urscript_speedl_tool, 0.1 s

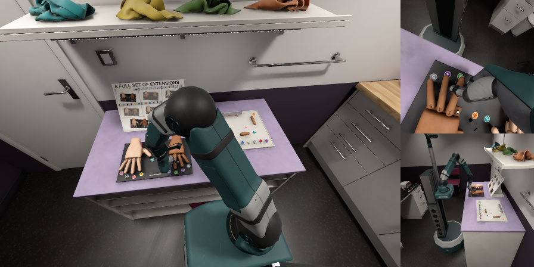R -154 727 379, 14 80 58, -17 59 -79, 0, tips 48 40 121, 21 47 122, 6 40 64. Base. Head -9 52. Camera 781, 0 78 62, 100 0 0

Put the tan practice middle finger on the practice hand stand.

speedl(in_tool([0.000, 0.000, 0.000, 0.00, 0.00, 0.00]), a=5)
rq_move(255)
set_thumb([0.000, 0.000, 0.000])
set_index([0.000, 0.000, 0.000])
set_middle([0.000, 0.000, 0.000])
set_base([0.000, 0.000, 0.00])
set_head([0.00, 0.00])
